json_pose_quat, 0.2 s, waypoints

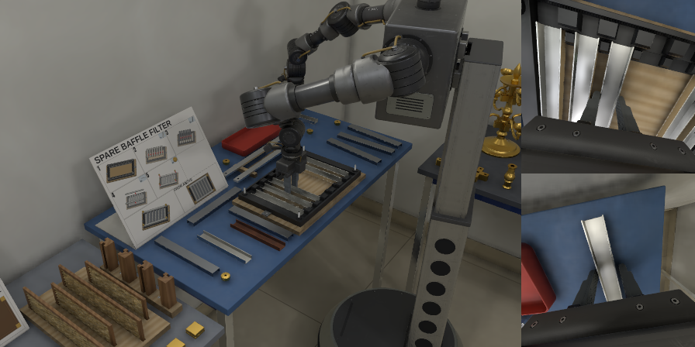R 566 -476 865, 0 0 -100, -24 -97 0, 39. L 397 83 885, 0 0 -100, -29 -96 0, 29. Base. Camera -80 1573 1949, 31 -78 -54, -93 -36 -1
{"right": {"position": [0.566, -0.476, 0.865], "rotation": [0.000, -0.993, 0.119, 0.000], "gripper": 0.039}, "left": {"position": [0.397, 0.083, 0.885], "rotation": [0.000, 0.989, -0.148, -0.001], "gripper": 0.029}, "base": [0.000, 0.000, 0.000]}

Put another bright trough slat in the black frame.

{"right": {"rotation": [0.000, -0.993, 0.120, 0.000], "gripper": 0.001}, "left": {"position": [0.397, 0.083, 0.886], "rotation": [0.000, 0.989, -0.149, -0.001], "gripper": 0.000}}
